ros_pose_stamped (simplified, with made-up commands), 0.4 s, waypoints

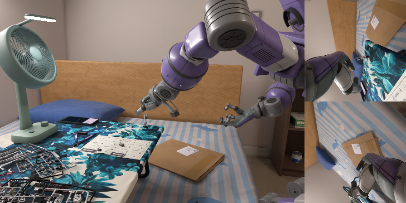R 483 52 246, 63 73 25, 29 7 -95, 23, tips 17 21 107, 17 73 108, 6 43 74, -10 40 66. L 514 478 305, 63 53 -57, -63 78 4, 13, tips 17 -27 106, 17 -66 108, 6 -43 74, -10 -40 66. Camera -267 903 563, 82 -51 -24, -53 -85 1
right_pose: {position: {x: 0.4827, y: 0.0519, z: 0.2460}, orientation: {x: -0.589, y: 0.163, z: -0.340, w: 0.715}}
right_gripper: {position: 0.0227}
right_thumb: {thumb_x: 0.0167, thumb_y: 0.0206, thumb_z: 0.1065}
right_index: {index_x: 0.0165, index_y: 0.0731, index_z: 0.1076}
right_middle: {middle_x: 0.0061, middle_y: 0.0434, middle_z: 0.0743}
right_ring: {ring_x: -0.0101, ring_y: 0.0405, ring_z: 0.0658}
left_pose: {position: {x: 0.5138, y: 0.4780, z: 0.3047}, orientation: {x: -0.285, y: 0.838, z: 0.172, w: 0.432}}
left_gripper: {position: 0.0131}
left_thumb: {thumb_x: 0.0172, thumb_y: -0.0268, thumb_z: 0.1064}
left_index: {index_x: 0.0173, index_y: -0.0664, index_z: 0.1077}
left_middle: {middle_x: 0.0060, middle_y: -0.0434, middle_z: 0.0740}
left_ring: {ring_x: -0.0098, ring_y: -0.0404, ring_z: 0.0658}

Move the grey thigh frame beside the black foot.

right_pose: {position: {x: 0.4828, y: 0.0521, z: 0.2461}, orientation: {x: -0.590, y: 0.163, z: -0.340, w: 0.714}}
right_thumb: {thumb_x: 0.0167, thumb_y: 0.0205, thumb_z: 0.1065}
right_index: {index_x: 0.0169, index_y: 0.0730, index_z: 0.1075}
right_middle: {middle_x: 0.0061, middle_y: 0.0434, middle_z: 0.0741}
right_ring: {ring_x: -0.0101, ring_y: 0.0403, ring_z: 0.0655}
left_pose: {position: {x: 0.4771, y: 0.5292, z: 0.2878}, orientation: {x: -0.268, y: 0.935, z: 0.092, w: 0.214}}
left_gripper: {position: 0.0129}
left_thumb: {thumb_x: 0.0172, thumb_y: -0.0266, thumb_z: 0.1067}
left_index: {index_x: 0.0174, index_y: -0.0667, index_z: 0.1077}
left_middle: {middle_x: 0.0066, middle_y: -0.0439, middle_z: 0.0737}
left_ring: {ring_x: -0.0099, ring_y: -0.0401, ring_z: 0.0658}
